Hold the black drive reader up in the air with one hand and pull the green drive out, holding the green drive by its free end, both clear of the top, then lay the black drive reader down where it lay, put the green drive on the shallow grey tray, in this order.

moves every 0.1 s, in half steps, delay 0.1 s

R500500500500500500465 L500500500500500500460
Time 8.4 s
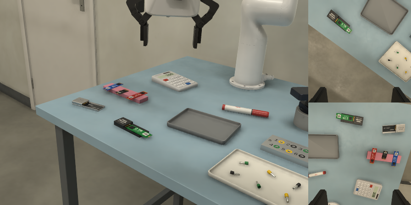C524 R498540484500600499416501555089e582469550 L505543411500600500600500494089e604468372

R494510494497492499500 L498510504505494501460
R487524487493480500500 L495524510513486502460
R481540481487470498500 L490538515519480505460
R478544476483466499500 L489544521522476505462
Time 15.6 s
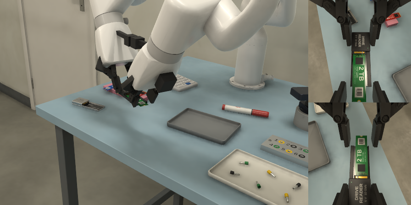C524 R480582455527585455415500448034e555482508 L492581434472585545586501552040e589472388

hold
hold
hold
hold
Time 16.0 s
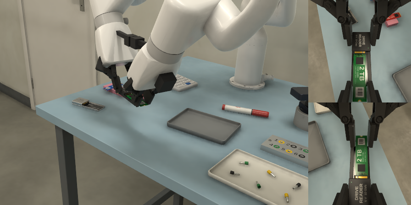C524 R480582455527585455415500448034e555482508 L492581434472585545586501552022e589472388

hold
hold
L504500495
L510500485
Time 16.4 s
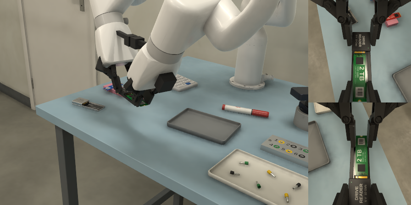C524 R480582454527585455415500448034e555482508 L492581434472585545586501552021e589471387

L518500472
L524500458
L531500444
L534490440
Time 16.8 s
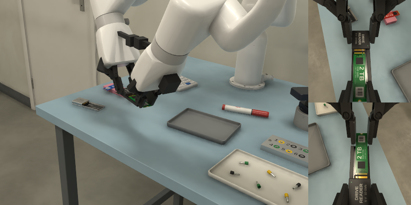C524 R480582455527585455414500448034e555482508 L495581428472585544585501552021e593470383

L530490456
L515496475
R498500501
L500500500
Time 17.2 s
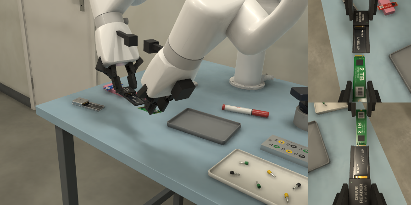C524 R480582455527585455415500448034e555482508 L500580421472585545586501552022e597469378

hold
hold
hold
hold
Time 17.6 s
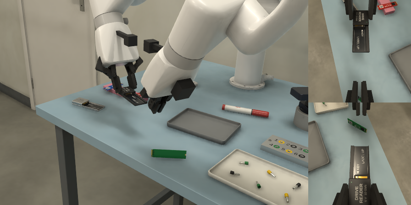C524 R480582455527585455415500448034e555482508 L500580421472585545586501552000e597469378

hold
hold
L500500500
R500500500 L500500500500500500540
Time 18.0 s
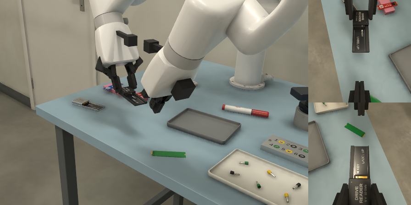C524 R480582455527585455415500448034e555482508 L500580421472585545586501552000e597469378

R499514498500492500500 L504504500499492498500
R495532496500482500500 L511510496497480495500
R494558494501472497500 L519516496497470490500
R489572493500468500500 L517518494494464490500
